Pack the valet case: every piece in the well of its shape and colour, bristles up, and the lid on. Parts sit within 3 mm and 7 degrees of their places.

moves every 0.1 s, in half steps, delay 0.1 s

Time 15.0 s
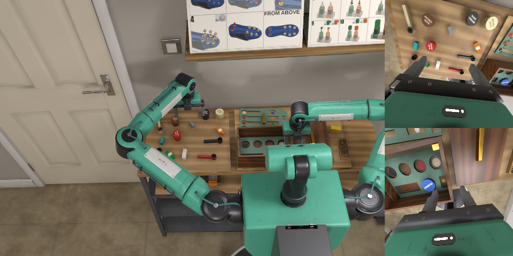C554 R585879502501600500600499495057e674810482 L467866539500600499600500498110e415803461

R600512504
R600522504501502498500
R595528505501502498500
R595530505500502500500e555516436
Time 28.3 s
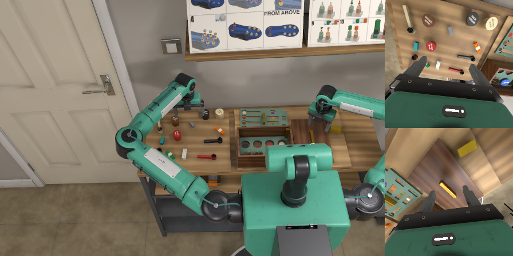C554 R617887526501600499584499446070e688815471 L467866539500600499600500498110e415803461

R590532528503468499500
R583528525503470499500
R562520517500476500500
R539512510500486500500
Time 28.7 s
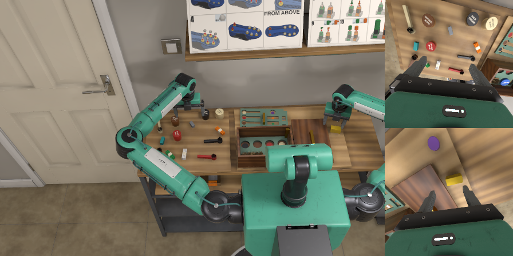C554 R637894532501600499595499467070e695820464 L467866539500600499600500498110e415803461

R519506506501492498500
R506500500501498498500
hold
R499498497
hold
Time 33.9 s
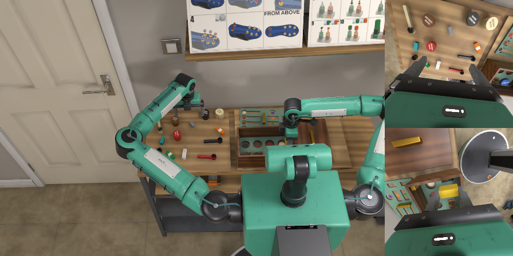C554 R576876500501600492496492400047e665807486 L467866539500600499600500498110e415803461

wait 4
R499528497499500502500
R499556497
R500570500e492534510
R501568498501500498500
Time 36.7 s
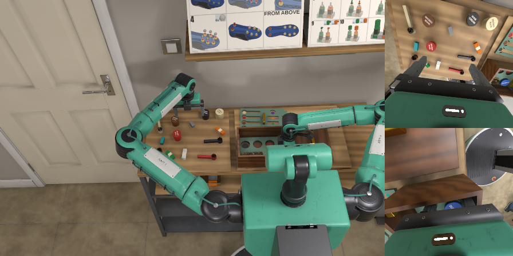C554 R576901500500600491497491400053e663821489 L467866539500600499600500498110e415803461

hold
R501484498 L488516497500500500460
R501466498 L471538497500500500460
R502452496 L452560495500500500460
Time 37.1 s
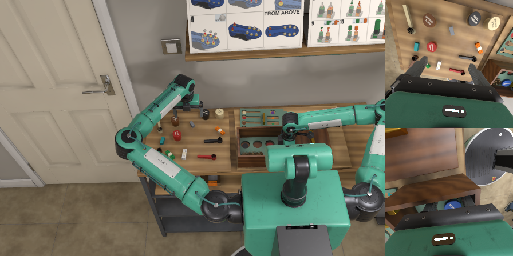C554 R576899500500600491496491400053e663820489 L465869539500600499600500498095e415803460

R500440496e504464495 L442574493500502500479
R501430498 L440578493e485530485
R503428499 L447570493e489522489
R517442507 L458554496
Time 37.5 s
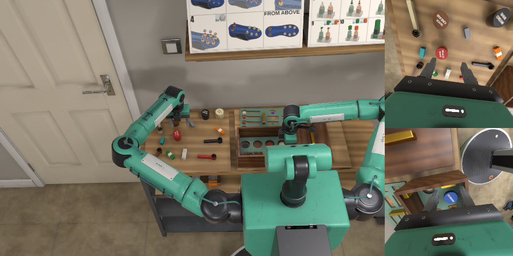C554 R575885500500600492497492400053e664812487 L452885538500600499600500497063e410810456

R534462516 L473534497
R559478531502500501500 L488516497
R576490542504500500500
R586494548 L503496497502500501500
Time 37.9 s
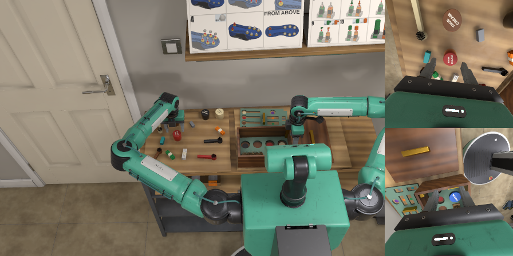C554 R585878505500600492496492400053e671808483 L447892537500600499600500497063e409813455

R592494551503500499500
R593496553504500500500e548500462
R593496553504500500500
R593494553
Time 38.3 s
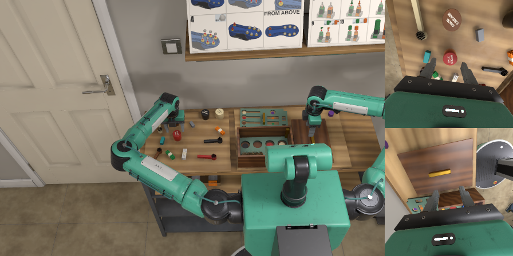C554 R605877517500600495497495400053e683809474 L447892537500600500600500497063e409813454

R593494551503500499500
R593494553505500498500
R591494553505500498500
R586494548504500500500
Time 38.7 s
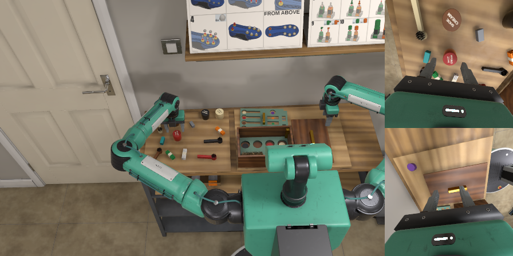C554 R625876529501600497496497400053e691811467 L447892537500600500600500497063e409813454

R579496544e512500486
R562496534503500499500
R538496522
R518498509
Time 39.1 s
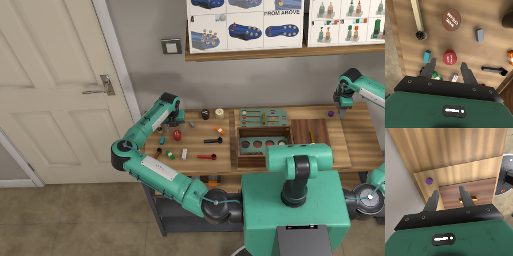C554 R641876538501600498497498400053e694811464 L447892537500600500600500497063e409813454

R506498500
hold
hold
hold
hold
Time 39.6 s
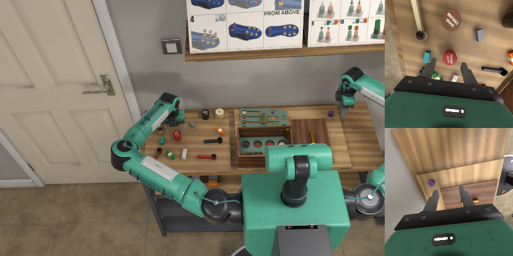C554 R642876539501600498496498400053e694812463 L447892537500600500600500497063e409813455

R498498499
R496498498
hold
hold
hold
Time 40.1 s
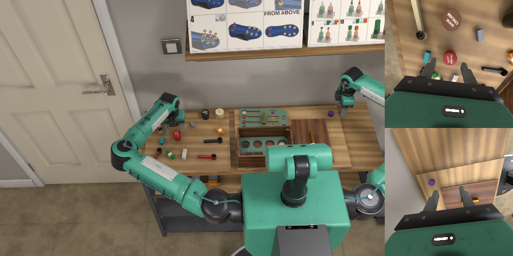C554 R642876539501600498497499400053e694812464 L447892537500600500600500497063e409813455

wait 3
L503510499
L505522498
L505534498
L502542496
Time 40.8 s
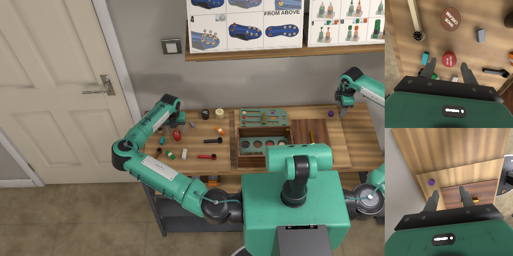C554 R642876539501600498497499400053e694812464 L448896537500600500600500497063e409814455

L501534498500500500500
L501520498
L501506498
hold
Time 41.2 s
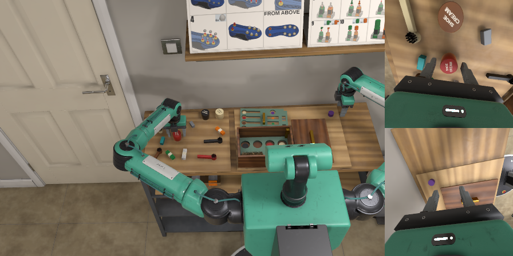C554 R642876539501600498497498400053e694812464 L448903537500600499600500497063e410817457

L501498498500500500467
hold
hold
hold
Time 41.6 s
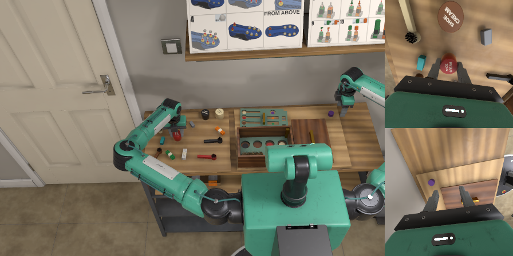C554 R642876539501600498497499400053e694812464 L448903537500600499600500497041e410817457

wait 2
L502474496
L506452496
L519450495
L538456492e509480510
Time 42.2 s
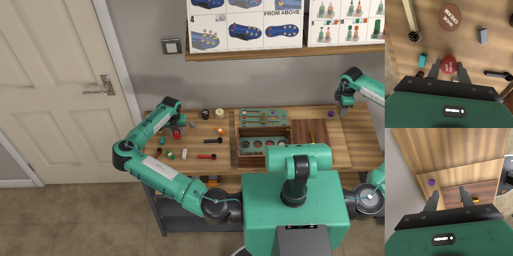C554 R642876539501600498497498400053e694812464 L448898537500600499600500497041e409816456

L564462487e516478519
L587464484e523482529
L599466480e526484532
L602464479e530482536
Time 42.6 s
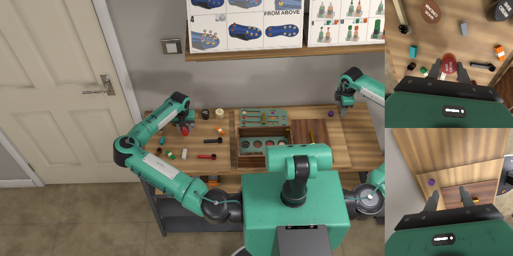C554 R642876539501600498497498400053e694812464 L462889535500600499600500497041e412811459

L602466479e537478541
L602466479e541476543
L601464481e544478544
L602464479e552478547
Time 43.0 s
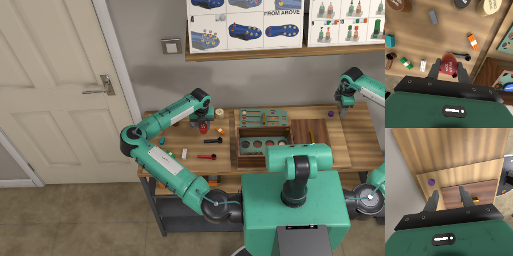C554 R642876539501600498497498400053e694812464 L484882531499600499600501497041e419806466

L602466479e554478546
L601468481e559480546
L602478479500502500500e563486547
L604488478e569488548
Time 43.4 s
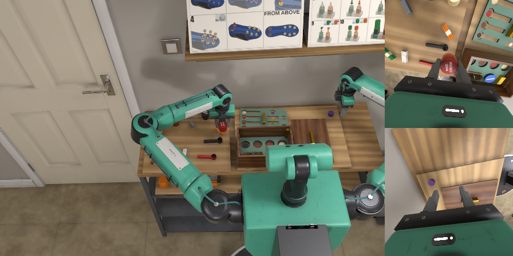C554 R642876539501600498497498400053e694812464 L507875527499600499600501497041e430801476

L604494478e576486546
L603496480e579494545
L603498480e582496542
L604500478e585498540
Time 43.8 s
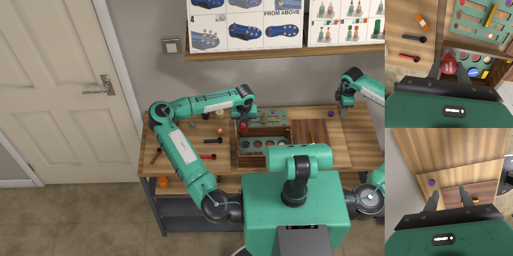C554 R642876539501600498497498400053e694812464 L531873522499600499600501496041e446798486

L599500480e583502534
L589504483e579502528
L568506487
L543506490
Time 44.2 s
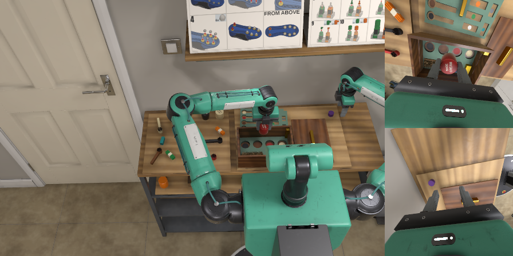C554 R642876539501600498497498400053e694812464 L553874518499600499600501496041e465797494

L518502492
hold
hold
L498498499
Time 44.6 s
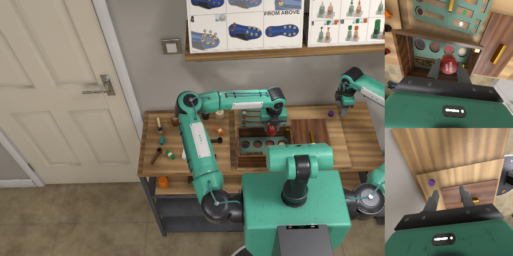C554 R642876539501600498497498400053e694812464 L559875517500600499600500496041e470798496

hold
L499498497
hold
hold
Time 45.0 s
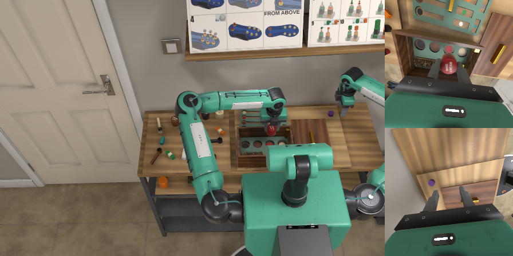C554 R642876539501600498497498400053e694812463 L559875517500600499600500496041e470798496

hold
hold
hold
L494498500
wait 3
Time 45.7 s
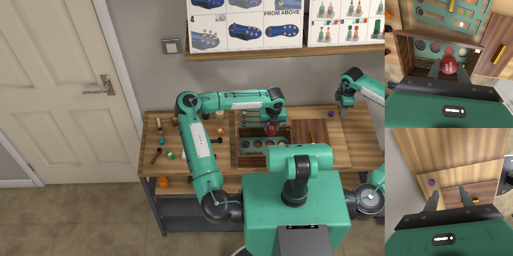C554 R642876539501600498497498400053e694812463 L559875517500600499600500496041e470798496

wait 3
L500526496
L502554496
L501566498e509536510
L499564497e511532509
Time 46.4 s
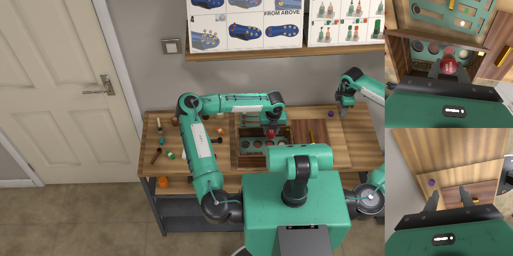C554 R642876539501600498497499400053e694812463 L559883517500600499600500496041e471802497

L497556497e508532508
L497546497e506530507
L498534499e507522505
L498522499
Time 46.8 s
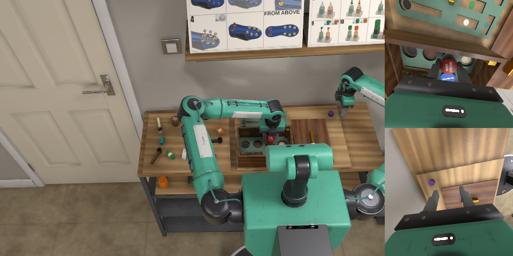C554 R642876539501600499497499400053e694812463 L559896517500600499600500496041e472808498

L499516497
L499512497
hold
hold
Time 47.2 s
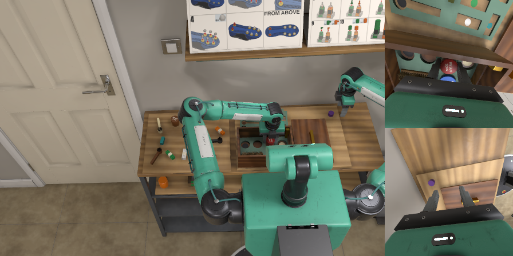C554 R642876539501600498497499400053e694812463 L559899517500600499600500496041e473810499

hold
L496504498
L496508498500500500510
L499506497500500500507
hold
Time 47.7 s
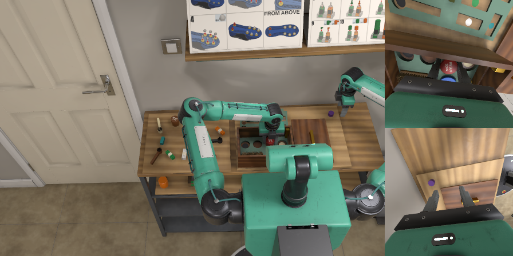C554 R642876539501600498497499400053e694812463 L559901517500600499600500496050e473811499

hold
hold
hold
L498484499
L498468499
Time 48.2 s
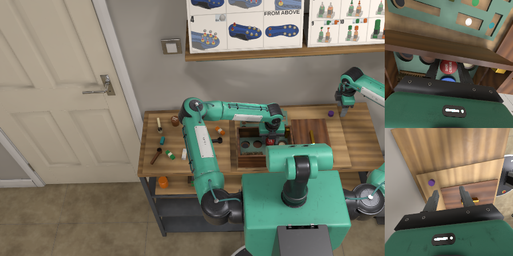C554 R642876539501600498497498400053e694812463 L559900517500600499600500496048e473811499

L499454497
L499444497
L496434498e492466492
L496432500e490466492
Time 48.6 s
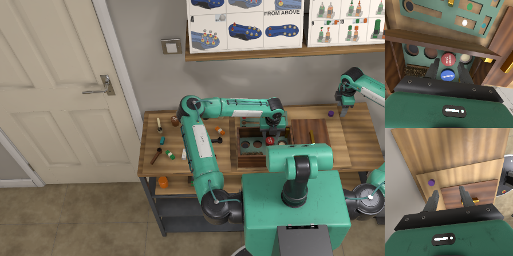C554 R642876539501600498497498400053e694812463 L559890517500600499600500496048e472807498

L485444509498506499500e486476492
L471464523498512499516
L450482542500518500500
L432494554500524500500
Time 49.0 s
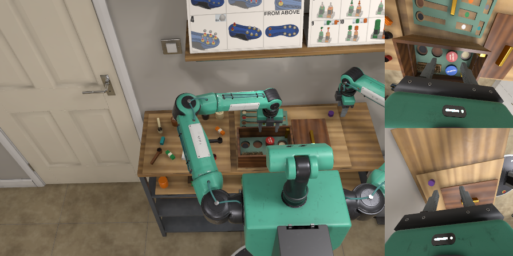C554 R642876539501600499497499400053e694811464 L555879521500600499599500490064e468801496

L422500563500530500500
L421500567503532499500e457516489
L420504569503530499500e463514489
L418508568500530500500e471520492
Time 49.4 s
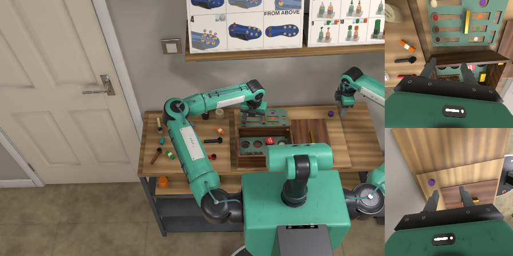C554 R642876539501600498497499400053e694811464 L538880536500600499595499467064e458804493

L419518566499532502500e478526495
L421528567502530501500e482530497
L424532564502530501500e487532499
L422532563502530501500e491532501
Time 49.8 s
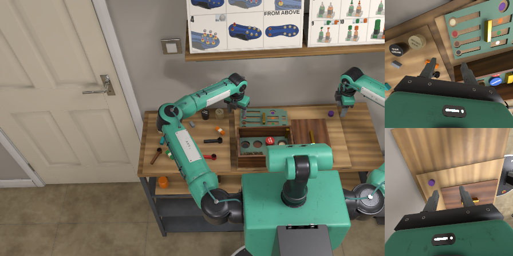C554 R642876539501600498497499400053e694812463 L520885551500600499584499446064e451809491

L428528559502528501500e498530504
L434526555502526501500e506528507
L448520543502520501500
L467512528502512501500
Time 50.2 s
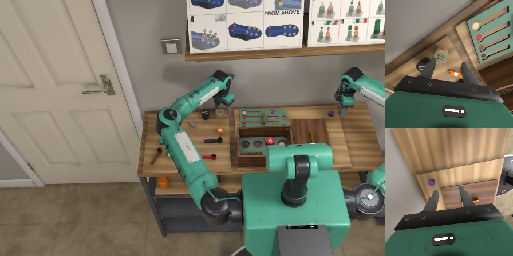C554 R642876539501600498497499400053e694812463 L505892564500600499571499430064e449815491

L485504511502506501500
L496500500
hold
hold
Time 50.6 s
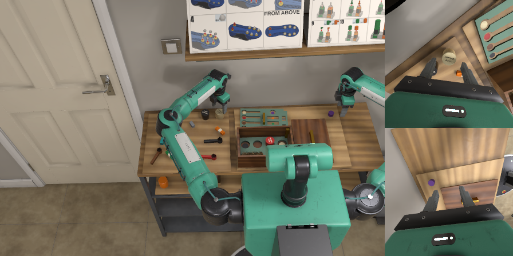C554 R642876539501600498497499400053e694812463 L502893567500600499568500427064e450817491

hold
hold
L501498498
hold
L501498498
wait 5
L499508497
L499520497
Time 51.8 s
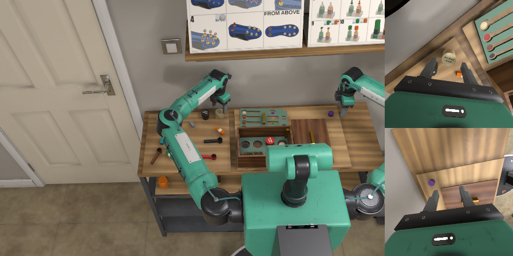C554 R642876539501600498497498400053e694812463 L502893567500600499568500427064e450817492

L499534497
L499540497
L499534497
L499520497
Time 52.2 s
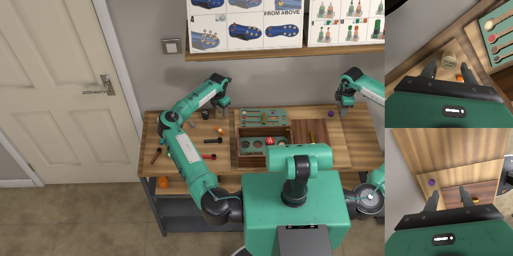C554 R642876539501600498497499400053e694812463 L502900567500600499568500427064e450821492

L499508497
hold
hold
L499498497500500500467
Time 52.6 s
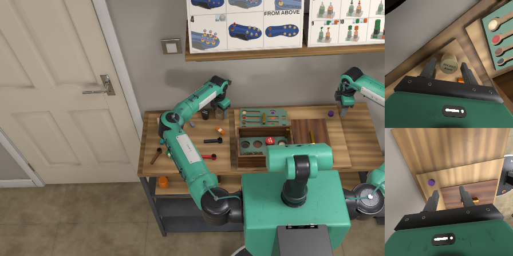C554 R642876539501600498497499400053e694812463 L502903567500600500568500427064e451822492

hold
hold
hold
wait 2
Re496500505 L501474498e506486502
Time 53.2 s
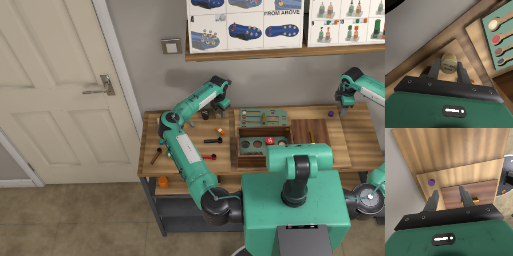C554 R642876539501600498497499400053e694812463 L502903567500600499568500427041e451822492

L504452495501502498500e502474501
L514448486500506500500
L530452475500510500500
L551456460498516499500
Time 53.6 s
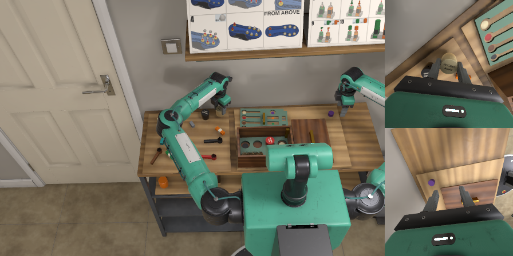C554 R642876539501600498497499400053e694811463 L504895566500600500567500426041e450818492

L568458450498522499500
L577458443500524500500e521472507
L581456440500526500500
L581456440498526499500
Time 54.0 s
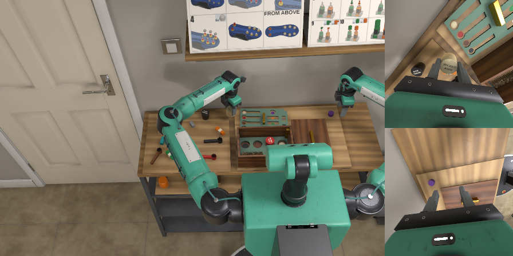C554 R642876539501600498497498400053e694811463 L518886556500600500555500416041e451812492

L578456441498526499500
L579458440500526500500e537478511
L581462440500526500500e543476511
L583478439498526499500e549486514
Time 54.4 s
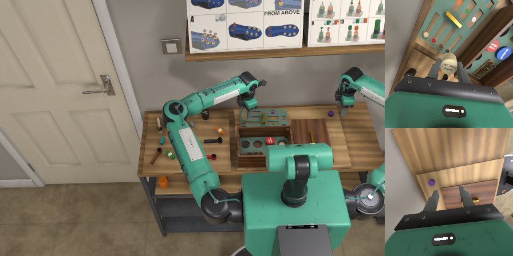C554 R642876539501600498497498400053e694811463 L536877543500600499537500407041e457806493

L586490438498526499500e554494516
L586496438500528500500e557496515
L584498437501528498500
L582500438501526498500
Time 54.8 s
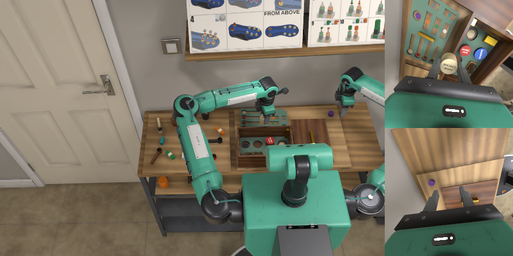C554 R642876539501600498497498400053e694811463 L555874530499600499516499401041e469803497

L573502444500524500500
L555506456500518500500
L536508471500512500500
L516504487e516502502
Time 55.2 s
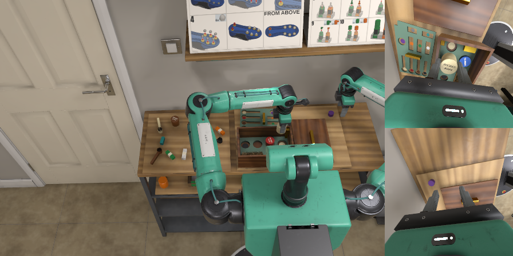C554 R642876539501600498497498400053e694812463 L571875518499600499499499400041e481804499

Le506498500
hold
hold
hold
